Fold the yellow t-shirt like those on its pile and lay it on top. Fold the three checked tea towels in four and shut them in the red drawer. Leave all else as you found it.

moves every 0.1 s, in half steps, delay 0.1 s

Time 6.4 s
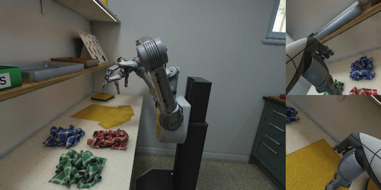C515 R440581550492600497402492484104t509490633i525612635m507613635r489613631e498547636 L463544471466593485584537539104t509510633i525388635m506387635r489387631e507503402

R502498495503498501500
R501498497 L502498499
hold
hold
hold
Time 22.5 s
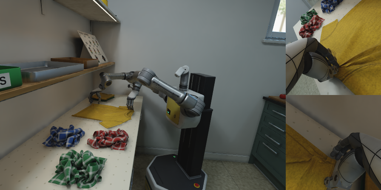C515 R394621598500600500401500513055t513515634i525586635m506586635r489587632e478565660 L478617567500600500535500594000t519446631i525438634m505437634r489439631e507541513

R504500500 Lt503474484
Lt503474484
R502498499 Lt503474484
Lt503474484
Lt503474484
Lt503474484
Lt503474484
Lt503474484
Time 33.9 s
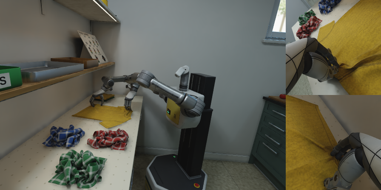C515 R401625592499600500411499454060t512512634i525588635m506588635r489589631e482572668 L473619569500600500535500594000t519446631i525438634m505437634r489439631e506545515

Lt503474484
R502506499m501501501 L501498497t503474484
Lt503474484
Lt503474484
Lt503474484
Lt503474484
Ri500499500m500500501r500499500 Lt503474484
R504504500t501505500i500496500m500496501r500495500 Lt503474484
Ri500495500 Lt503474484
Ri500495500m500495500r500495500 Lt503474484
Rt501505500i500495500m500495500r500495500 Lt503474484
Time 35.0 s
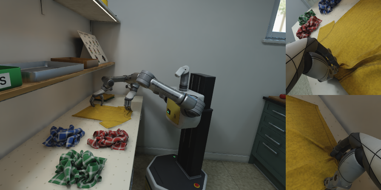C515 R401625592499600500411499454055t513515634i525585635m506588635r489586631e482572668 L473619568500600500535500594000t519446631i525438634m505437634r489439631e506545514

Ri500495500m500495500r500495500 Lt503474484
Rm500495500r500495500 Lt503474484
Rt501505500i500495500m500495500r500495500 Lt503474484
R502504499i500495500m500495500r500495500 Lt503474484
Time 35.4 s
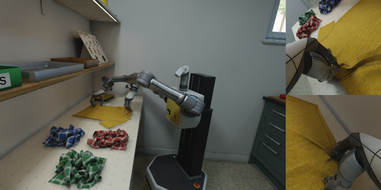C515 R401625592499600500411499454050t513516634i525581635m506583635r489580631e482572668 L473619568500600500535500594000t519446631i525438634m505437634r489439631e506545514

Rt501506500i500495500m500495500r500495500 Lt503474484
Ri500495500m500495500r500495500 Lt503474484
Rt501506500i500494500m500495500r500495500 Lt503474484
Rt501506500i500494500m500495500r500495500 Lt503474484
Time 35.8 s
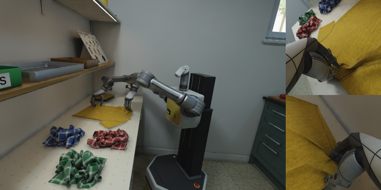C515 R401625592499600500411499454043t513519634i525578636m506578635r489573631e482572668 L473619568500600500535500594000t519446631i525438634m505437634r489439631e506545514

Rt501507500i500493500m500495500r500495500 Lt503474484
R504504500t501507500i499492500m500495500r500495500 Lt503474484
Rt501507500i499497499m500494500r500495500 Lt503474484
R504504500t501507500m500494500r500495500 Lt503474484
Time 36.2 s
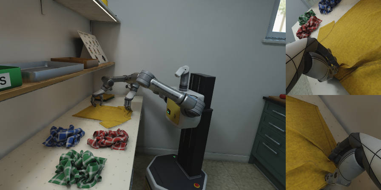C515 R401625592499600500411499454033t514524635i525575637m506573636r489567631e482572668 L473619568500600500535500594000t519446631i525438634m505437634r489439631e506545514

Rt501507500i500499499m500494500r500495500 Lt503474484
Rt501508500m500494500r500495500 Lt503474484
R502504499t502509499m500494499r500495500 Lt503474484
Rt501504499m500494499r500495500 Lt503474484
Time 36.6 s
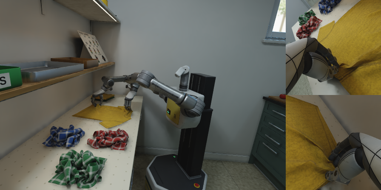C515 R401625592500600500411500454025t515528635i525573636m506566636r489561632e482572668 L473619569500600500535500594000t519446631i525438634m505437634r489439631e506545514

Rm500494500r500494500 Lt503474484
Rm500495500r500494500 Lt503474484
Rm500494500 Lt503474484
Rm500494499 Lt503474484
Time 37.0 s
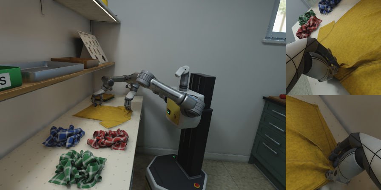C515 R401625592500600500411500454020t515530635i525572635m506561636r489554632e482572668 L473619568500600500535500594000t519446631i525438634m505437634r489439631e506545514

Rt501504499i500499500m500499499r500501500 Lt503474484
Rt502516496i499493498m500496497r500507500 Lt503474484
Rt503530490i498485496m499492496 Lt503474484
R503504501t505539482i498479492m499489494 Lt503474484
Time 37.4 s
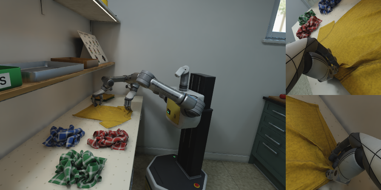C515 R401625592500600500411500454014t516534634i525570635m506558635r489554632e482572668 L473619568500600500535500594000t519446631i525438634m505437634r489439631e506545514

Rt503530485m499489495 Lt503474484
R502504499t503529485i499485494r500499500 Lt503474484
Rt503529485m500488495 Lt503474484
Rt503530484i498485494m500487494r500498500 Lt503474484
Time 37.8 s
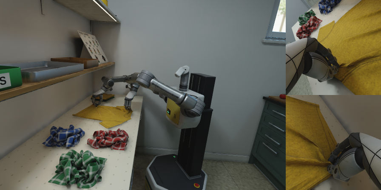C515 R401625592499600500411500454000t518544632i525563633m505557635r489558632e482572668 L473619568500600500535500594000t519446631i525438634m505437634r489439631e506545514

Rt503530485i497484494 Lt503474484
Rt503531484 Lt503474484
Rt503531485 Lt503474484
Rt503531484i498484493r500499500 Lt503474484
Rt503531484m502487494 Lt503474484
Rt504531484i498483493 Lt503474484
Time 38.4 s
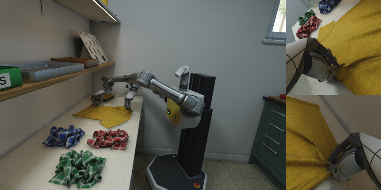C515 R401625592499600500411500454000t518544632i524563634m504556635r489556632e482572668 L473619568500600500535500594000t519446631i525438634m505437634r489439631e506545514

Rt504531484 Lt503474484
Rt504531484 Lt503474484
Rt504531484 Lt503474484
Rt504531484 Lt503474484
Rt504531484r500499500 Lt503474484
Rt504531484 Lt503474484
R504500498499498498500t504531484 L502498499t503474484
R504488498t504531484 L500496500t503474484e503494507
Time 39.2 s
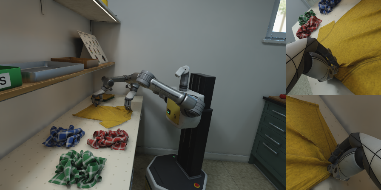C515 R401625592499600500411500454000t518544632i524563634m506556635r489555632e482572668 L473619569500600500535500594000t519446631i525438634m505437634r489439631e506545514

R504474498t504531484m499486494 L500492500t503474484
R504458498t504531484i498482493m499485493 L500486500t503474484
R506450499t504531484 L502482499499502503500t503474484e500502500
R510450498497502503500t503530484 L503480497497506503500t503474484
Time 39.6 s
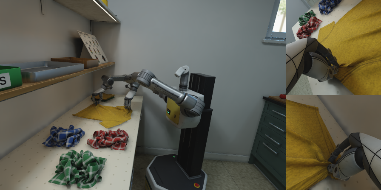C515 R401621592500600500412500453000t518546632i523564634m502554635r488552631e482570668 L473618569500600500534500594000t519446631i525438634m505437634r489439631e506543515

R515454495497506508500t503530483 L508480488494510505500t503474484
R524456496496508511500t504531484r500501500 L512476477489512505500t503474484e520460500
R530458493494508511500t503531484m502487493 L517472464487514506500t503474484e531440497
R536462492494510511500t503531484 L519468454488514508500t503474484e538434487
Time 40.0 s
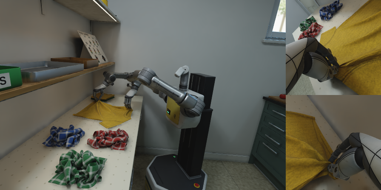C515 R404611591495600498410495456000t518546632i522564634m503554636r489553631e485566670 L473614566497600495541506591000t519446631i525438634m505437634r489439631e509538514

R539464489496510511500t504531483i499480491m501486492r500499500 L520468447489514505500t503474484e532446474
R541464488496508511500t504531483i499479491m497483491 L520468443489514505500t503474484e525458464
R539464489496508511500t504531483 L516468442487514506500t503474484
R539464489494510511500t504531483 L513466446487514506500t503474484
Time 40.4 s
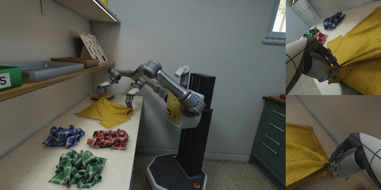C515 R411603589486599494408485463000t518547632i522564635m504554636r489553631e490562674 L477607555491599488550515585000t519446631i525438634m505437634r489439631e516526508

R536462488496510511500t504531483m500485492 L512466449489514505500t502478486i496518493m500505498r500501500
R534458489498508510500t504531483 L507466453492514506500t502479487
R534458487500506509500t504531483 L503464454492512506500t502479487
R525466488498506505500t504531483 L504472465493510503500t498512506i501501501m501494505r500503500
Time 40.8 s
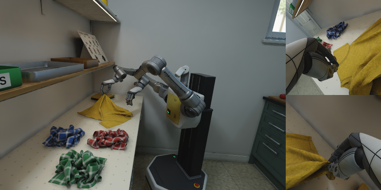C515 R419595587477597492408476470000t518547632i522564635m507555637r489553631e494559676 L478600544485597482558524578000t520442629i524434635m505446630r489440631e521518499

R513482494499504503500t504531483 L503486483i501503501m501496505r500505500
Rt504531483 Li501504501m501498504
Rt504531483 Li500506500m500502501
Rt504531483 Li500507499m500503500
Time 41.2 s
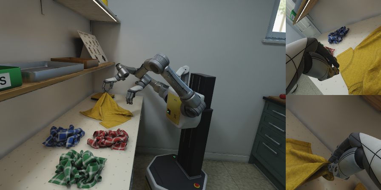C515 R422591586474596492408473473000t518547632i522564635m508555637r489553631e494557676 L479596539483596479561527574000t518452634i525437636m506442635r489444632e524516495

R503496497t504531483 Li500507499
Rt504531483 Lt501485495i498509497m500504498
R502498499t504531483 Lt501489496i498505498
Rt504531483 L503500503t500494498i499501499m500499500r500496501
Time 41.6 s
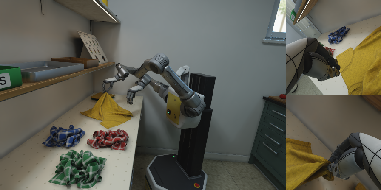C515 R421591586474596492408473473000t518547632i522564635m508555637r489553631e494557676 L479596539483596479561527574000t518453634i525443636m506445635r489445631e524516495

Rt504531483 L505502506504496498500t497514501i501486501m500487501r499485502
Rt504531483 L508506512505494498500t494536501i503470501m500466502r500466501
R504498498t504531483 L510510517506492495500t493540500i500465500m500464500r500465499
Rt504531483 L510512522508490494500t495529499m500476499
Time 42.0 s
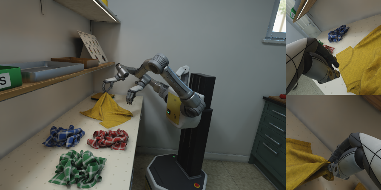C515 R421591586475596492408473473000t518547632i522564635m508555637r489553631e494557676 L479597541484597481560525576020t516465635i526428637m507431637r488428634e523517496

Rt504531483 L511512524510488493500t498513498m500488498r500490498
Rt504531483 L512514525512488492500
Rt504531483 L512514525512490492500
Rt504531483 L513512523510490493500r500499500
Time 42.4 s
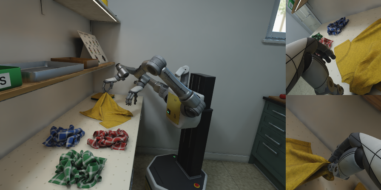C515 R422591586475596492408473473000t518547632i522564635m508555637r489553631e494557676 L481600546491599486554517583073t511494634i525404636m507404635r489404631e520520499

Rt504531483 L512510521508490494500
Rt504531483 L510508517507492497500
Rt504531483 L508506512505494498500
Rt504531483 L505504506
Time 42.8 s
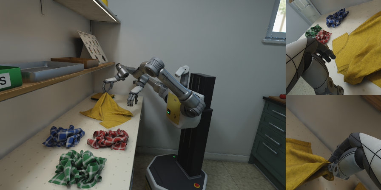C515 R422591586475596492408473473000t518547632i522564635m508555637r489553631e494557676 L483603551495600492548509587074t511494634i525404636m507404635r489403631e518523501

Rt504531483 L503502501502500499500
Rt504531483
Rt504531483
Rt504531483
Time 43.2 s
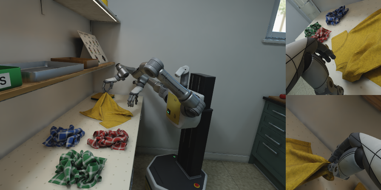C515 R422591586475596492408473473000t518547632i522564635m508555637r489553631e494557676 L484604552497600494547507588074t511494634i525404636m507404635r489403631e517523502

Rt504531483
Rt504531483
Rt504531483
Rt504531483
Rt504531483 L499500498500498500500t501495500i500502499m500504500r500504500
Rt504531483 L492506497502496499500t501494500i500505499m500507500r500505500
Rt504531483 L485514496504492498500t501494500m500505500r500505500
Rt504531483 L481520493505490498500t501495500i500506500m500505500r500505500
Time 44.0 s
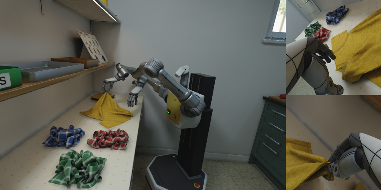C515 R422591586474596492408473473000t518547632i522564635m508555637r489553631e494557676 L483604552497600494546507588067t512491634i525407635m507407635r489406631e517524501

Rt504531483 L479526492505488498500t500499500i500502500m500501500r500505500
Rt504531483 L480528494506486499500t500490500i499506501m500503500r500504500
Rt504531483 L482532495506486499500t500499500i500502500m500501500r500501500
Rt504531483 L486534493504488498500t500497500i500502500r500501500
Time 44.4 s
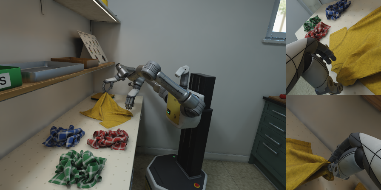C515 R421591586475596492408473473000t518547632i522564635m508555637r489553631e494557676 L478610551499600498538502593058t513486634i525412635m507411635r489412631e513529501

Rt504531483 L490534493502490499500t500502500m500502500
Rt504531483 L494530496503494501500
Rt504531483 L497526497501496502500
Rt504531483 L499520498500496500500
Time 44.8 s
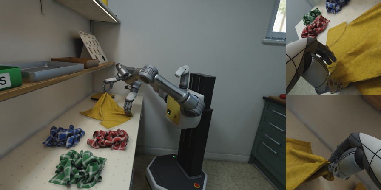C515 R421591586475596492408473473000t518547632i522564635m508555637r489553631e494557676 L475618551500600500531500595054t513484634i525414635m506413635r489413631e509535501

Rt504531483 L502510499
Rt504531483
Rt504531483
Rt504531483
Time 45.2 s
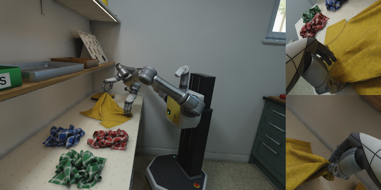C515 R422591586475596492408473473000t518547632i522564635m508555637r489553631e494557676 L475621550500600500529500596054t513484634i525414635m506414635r489413631e508536501

Rt504531483
Rt504531483 L502504499
Rt504531483 L502512499
Rt504531483 L502516499
Rt504531483 L503516497
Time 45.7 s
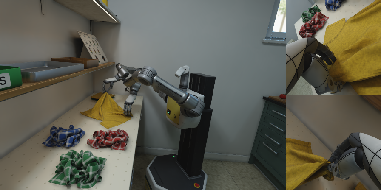C515 R422591586475596492408473473000t518547632i522564635m508555637r489553631e494557676 L475622551500600500529500596054t513484634i525414635m506414635r489413631e508537502

Rt504531483 L503512497
Rt504531483
Rt504531483 L502502499
Rt504531483 L503502501
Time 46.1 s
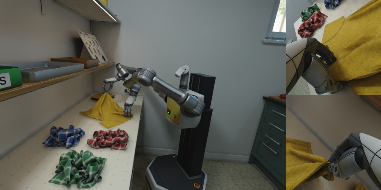C515 R422591586475596492408473473000t518547632i522564635m508555637r489553631e494557676 L475625550500600500529500596054t513484634i525414635m506414635r489413631e507539502

Rt504531483 L502502499
Rt504531483 L502502499
Rt504531483
Rt504531483
Rt504531483 L502502499
Rt504531483
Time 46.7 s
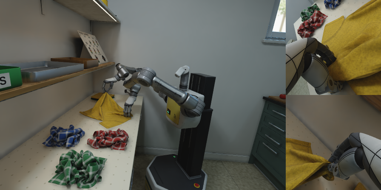C515 R422591586475596492408473473000t518547632i522564635m508555637r489553631e494557676 L475625550500600500529500596054t513484634i525414635m506414635r489413631e507539502

Rt504531483
Rt504531483 Lt500497500i500503500m500503500r500503500
Rt504531483 Lt501496500i500505500m500505500r500505500
Rt504531483 Lt501496500r500505500
Rt504531483 Lt501496500m500504500r500505500
Rt504531483 Lt501496500i500505500m500504500r500505500
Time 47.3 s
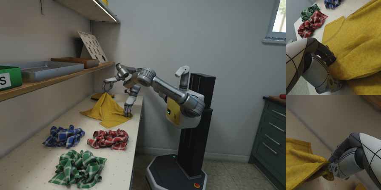C515 R422591586475596492408473473000t518547632i522564635m508555637r489553631e494557676 L475625550500600500529500596048t513481634i525415635m506419635r489418631e507539502

Rt504531483 Lm500504500r500505500
Rt504531483 Lt500497500m500504500r500505500
Rt504531483 L504504500t500497500i500505500m500504500r500505500
Rt504531483 Lt501497500m500504500r500505500
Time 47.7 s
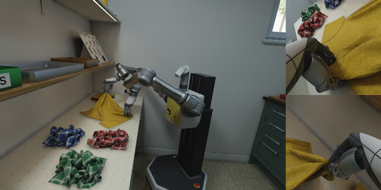C515 R422591586475596492408473473000t518547632i522564635m508555637r489553631e494557676 L475625550500600500529500596041t514477634i525416635m506423635r489425631e507539502

Rt504531483 L503502501t501497500i500501500m500504500r500505500
Rt504531483 Lt501496500m500504500r500505500
Rt504531483 Lm500504500r500505500
Rt504531483 Lt501497500i500501500m500505500r500505500
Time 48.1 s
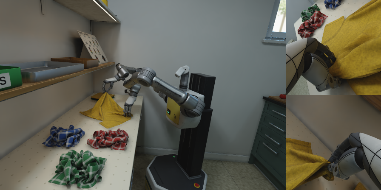C515 R422591586475596492408473473000t518547632i522564635m508555637r489553631e494557676 L475625550500600499529501596035t515474634i525415635m506428635r489431631e507539502

Rt504531483 Lt501497500i500501500m500505500r500505500
Rt504531483 Lt501497500m500505500r500505500
Rt504531483 Lt501497500i500501500m500505500r500505500
Rt504531483 Lt501496500m500505500r500505500
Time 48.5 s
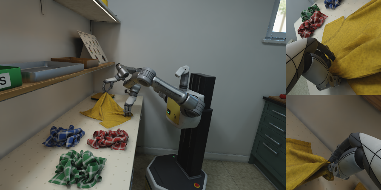C515 R422591586475596492408473473000t518547632i522564635m508555637r489553631e494557676 L475625550500600500529500596030t515471634i525415635m506434635r489437631e507539502

Rt504531483 Li500501500m500505500r500505500
Rt504531483 L502504499t501496500m500505500r500505500
Rt504531483 Lt501496500m500505500r500505500
Rt504531483 Li501500500m500505500r500505500
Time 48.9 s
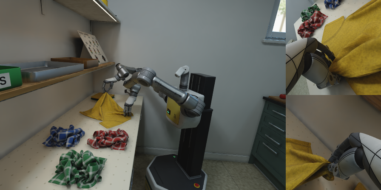C515 R422591586474596492408473473000t518547632i522564635m508555637r489553631e494557676 L475625550500600500529500596023t516467634i525415635m506440636r489443632e507539502

Rt504531483 Lt501496500m500506499r500505500
Rt504531483 L504502500t501496500m500506499
Rt504531483 Lt501496500m500501499
Rt504531483 Lt501495500
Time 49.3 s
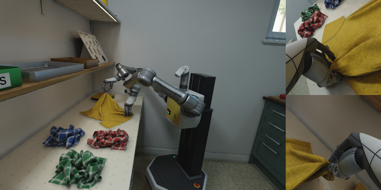C515 R422591586475596492408473473000t518547632i522564635m508555637r489553631e494557676 L475625550500600500529500596018t516463635i525415635m507443636r489449632e507539502

Rt504531483 Lt501494500i499500500
Rt504531483 Lt501494500
Rt504531483 L502504499t501493499
Rt504531483 Lt502484495i500508500m500505498r500485500
Rt504531483 L501502497t504470487i499517498m499510496r500486500
Rt504531483 Lt505461479i498524495m499514493
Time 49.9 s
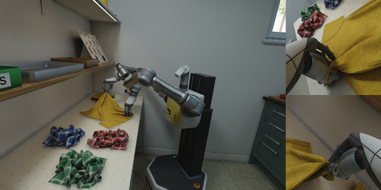C515 R422591586474596492408473473000t518547632i522564635m508555637r489553631e494557676 L475625550500600500529500596012t517457634i525416635m507441636r489442632e507539502

Rt504531483 Lt504465481m499515493r500498500
Rt504531483 L504504498t504467482i499511497m499517493
Rt504531483 Lt504468482
Rt504531483 L504502498t504468482i500510497r500501500
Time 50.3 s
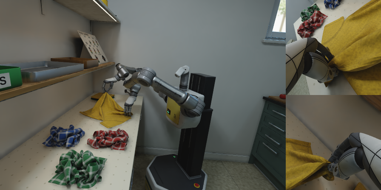C515 R422591586475596492408473473000t518547632i522564635m508555637r489553631e494557676 L475625550500600500529500596000t519450632i523429633m504441637r489436632e507539502

Rt504531483 Lt503471483r500501500
Rt504531483 Lt503472483m503516492
Rt504531483 Lt503472483
Rt504531483 Lt503472484m501517492
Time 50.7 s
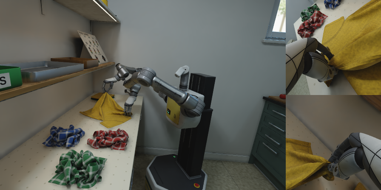C515 R422591586474596492408473473000t518547632i522564635m508555637r489553631e494557676 L475625550500600500529500596000t519447631i524428634m507440637r489437631e507539502

Rt504531483 Lt503473484
Rt504531483 Lt503473484i499512496
Rt504531483 L501504497t503472484
Rt504531483 Lt503472484
Rt504531483 Lt503472484
Rt504531483 Lt503472484r500501500
Rt504531483 L501498497500502500500t503472484
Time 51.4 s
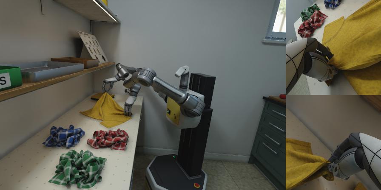C515 R422591586474596492408473473000t518547632i522564635m508555637r489553631e494557676 L475625551500600500529500596000t519446631i524428634m507439638r489437631e507539502

Rt504531483 L501490497498506501500t503472484m499520491
R502496499t504531483 L503476497497508503500t503472483i499513496
R504492498t504531483 L505462498497512503500t503473483
R505490498t504531483 L505454496496514502500t503475484
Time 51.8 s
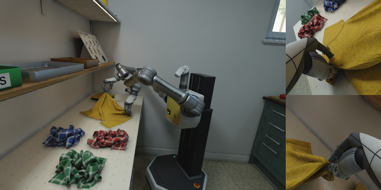C515 R421591586475596492408473473000t518547632i522564635m508555637r489553631e494557676 L475622550499600499534502594000t520444630i525426634m501443637r488441631e508537502

R505490498t504531483 L504450494495516502500t502475485
R505490496501500502500t504531483 L505450491495516502500t502476485i498515496
R505488496t504531483 L504452489495516502500t502476485
R505488496t504531483 L504452489495518504500t502476485
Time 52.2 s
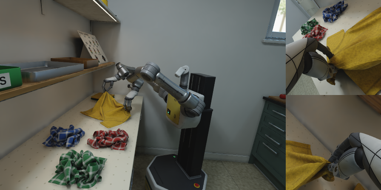C515 R422589585474596492408473473000t518547632i522564635m508555637r489553631e494557676 L475611549497600495545506589000t520443630i525426634m501444637r488441631e512530499

R505486496t504531483 L503454488495518504500t502476485
R508484494499500503500t504531483 L503458488495516504500t502476485m504515492
R510482493498500505500t504531483 L503460483494516505500t502476485
R511478491498502505500t504531483 L502460479494514505500t502476485
